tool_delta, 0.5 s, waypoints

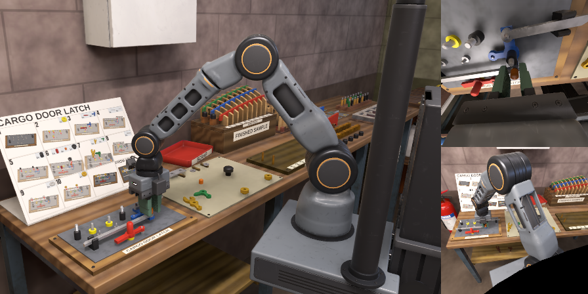R -171 512 961, 0 100 0, 65 0 76, 20. Base. Camera 562, 1 33 94, 100 -3 0

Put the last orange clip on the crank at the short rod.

R509526466500500501507 B500500500
